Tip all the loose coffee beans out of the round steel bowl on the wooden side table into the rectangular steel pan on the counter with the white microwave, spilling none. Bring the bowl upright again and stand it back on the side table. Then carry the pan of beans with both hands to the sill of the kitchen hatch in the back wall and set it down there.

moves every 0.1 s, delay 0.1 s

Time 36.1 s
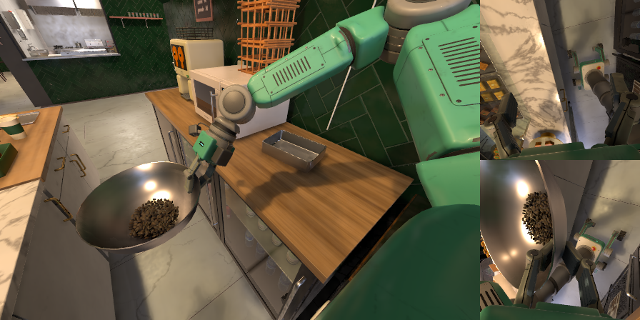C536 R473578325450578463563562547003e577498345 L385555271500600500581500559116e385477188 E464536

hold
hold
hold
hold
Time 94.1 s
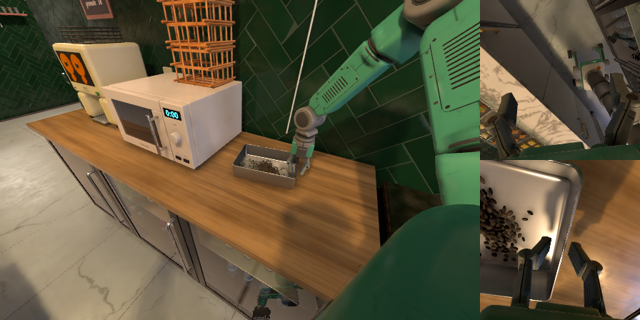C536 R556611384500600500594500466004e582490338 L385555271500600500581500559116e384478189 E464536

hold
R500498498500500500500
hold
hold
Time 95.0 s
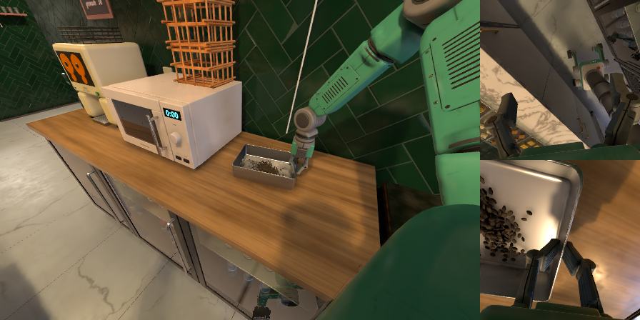C536 R556611383500600500594500467003e582489338 L387556273500600500581500559116e385477192 E464536

R493498488500495500500 L529510519500503500500
R492498487500494500500 L533511522501503500460e509501532
R492498487500494500500 L535511523501503500465
R491498487500494500500 L535512523501503499500
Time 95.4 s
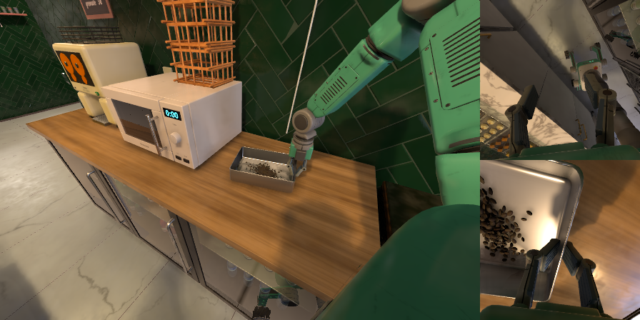C536 R553611379500600500596500474004e579487337 L399560281500600500583501555062e390476204 E464536

R491498487500493500500 L535512523501503499500
R491498487500493500500 L535512523500503500500
R490498488500493500500 L535512523500504500500e516506536
R490498488500493500500 L535512523501504500500e515509535
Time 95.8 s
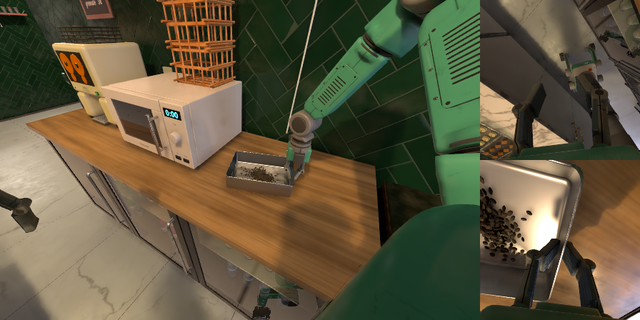C536 R549611374500600500598500482004e576485336 L413566292499600499586501552046e397476218 E464536

R490498488500493500500 L534512523501503499500
R491498488500493500500 L534512523501503499500
R491498488500492500500 L535512523501503500500
R490498488500492500500 L535512523501504500500
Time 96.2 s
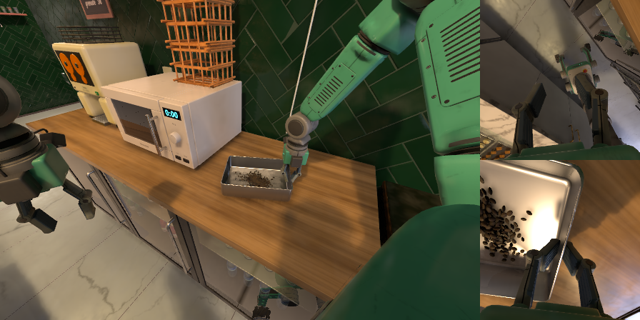C536 R545611370500600500600500492004e574484335 L428571302500600500588500547046e405479231 E464536

R490498488500492500500 L535511523e521515533
R490498489500492500500 L535512523500503500500e520518532
R489498488500493500500 L534512523500503500500
R489498489500493500500 L535512523501504500500
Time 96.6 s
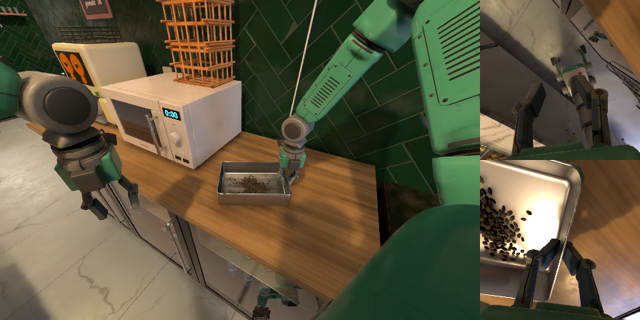C536 R542611366500600500600500501004e571483334 L440576311500600499590501544046e411484240 E464536

R489498489500492500500e499503502 L535511523501504499500
R489498488500492500500e500503503 L535511523501504499500
R489498488500492500500e497502502 L535512523501503500500
R488498489500492500500e493501502 L534512523501503500500
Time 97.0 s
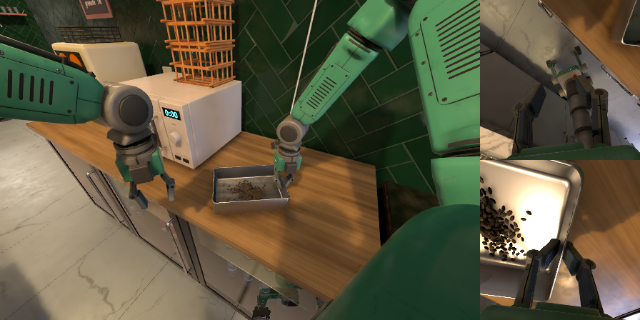C536 R538611362500600500599500511004e569482334 L455581321500600499592500539046e422491251 E464536

R487498488500492500500e493501502 L532514521501503500500e524530524
R486498487500491501500e492501502 L528515519501503500500e516534523
R485498487500490500500 L521516514e509534519
R486498488500491500500 L514515509e504531515
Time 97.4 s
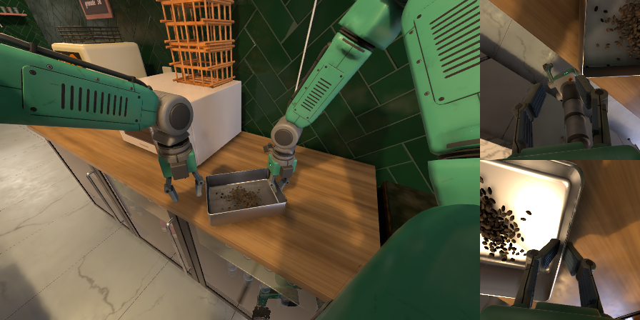C536 R532611357500600500597500524004e563481333 L469589332500600500594501535046e431505262 E464536

R488498489500493500500 L507513503e501523510
R491498492500495500500 L502509499e499515506
R495498495500497500500 L500504498
hold
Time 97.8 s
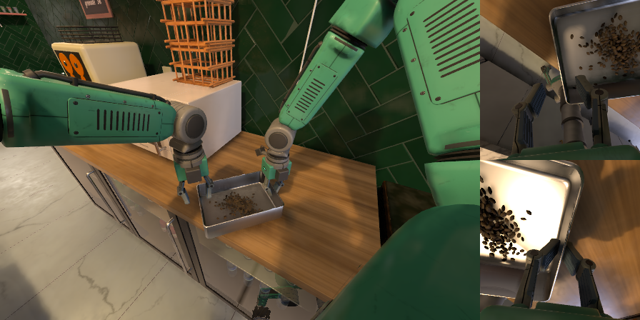C536 R527611354500600500594500533003e560481332 L472594334500600500594500535046e431510264 E464536

L500499498500501500500
L500498498
hold
hold
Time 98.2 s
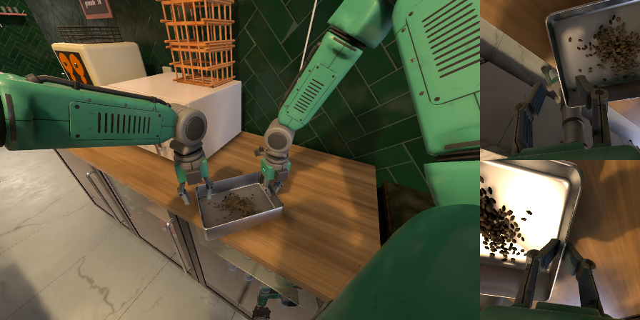C536 R527611354500600500594500534003e560481333 L472594334500600500594500534046e431510264 E464536

R500498498
hold
L499497497
hold
L500497497
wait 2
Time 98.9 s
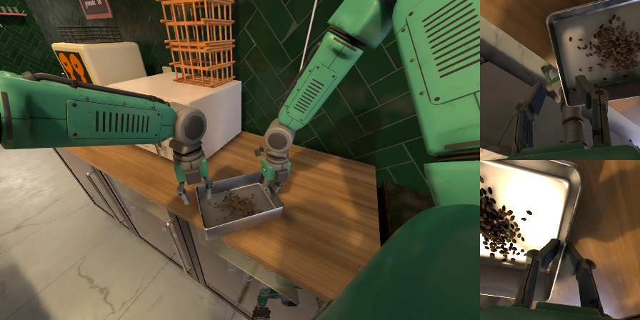C536 R527611354500600500594500534003e560481333 L472594334500600500594500534046e431510264 E464536

L500502498
L499506498
L499511498
L499516499
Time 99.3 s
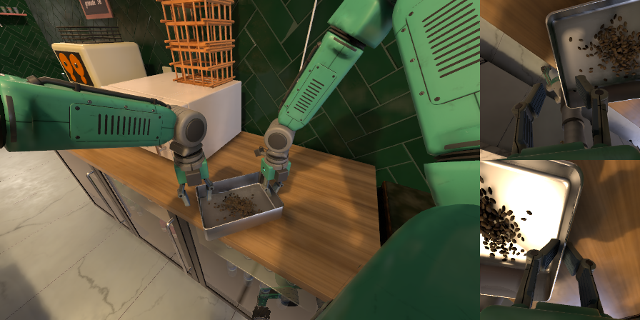C536 R527611354500600500594500534003e560481333 L472596334500600500594500534046e431511265 E464536

L499521499
L499524499e498523507
L499522499e494526507
L499519499e497523506
